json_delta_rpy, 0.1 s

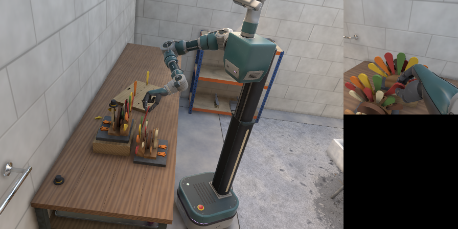R 544 -15 221, 45 36 -82, 84 -48 25, 1, tips 15 38 124, 24 54 125, 7 54 125, -10 42 56, -22 42 51. Base. Camera 947 1086 960, -37 -75 -54, -92 37 13

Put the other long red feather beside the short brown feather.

{"arm": {"position": {"x": -0.4, "y": 2.3, "z": -3.9}, "rotation": {"roll": 0.0, "pitch": -0.4, "yaw": 0.0}, "grip": 0.00}}
